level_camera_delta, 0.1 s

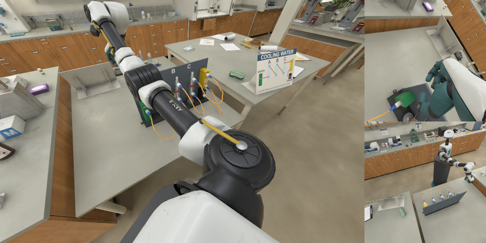R -320 291 623, 12 99 -6, -87 13 47, 14, tips 17 27 107, 17 68 108, 6 44 74, -10 40 66, -21 39 60. Base. Head -55 49. Camera 777, 0 75 66, 100 0 0

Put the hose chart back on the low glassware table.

R499500500500500500500t500500499i500500500m500500500r500500500l500500500 B486465483 E501500
